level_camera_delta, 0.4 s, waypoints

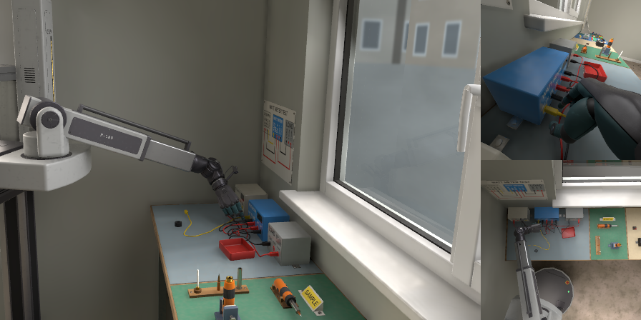R 27 642 1877, 47 88 10, 22 -1 -98, 13, tips 16 25 122, 15 70 123, 6 36 86, -8 31 77, -18 32 68. Base. Camera 678, 1 22 98, 100 -4 0

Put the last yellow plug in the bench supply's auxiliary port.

R496492498500500500498t500501500i500500500m500500500r500501500l500501502 B500499500
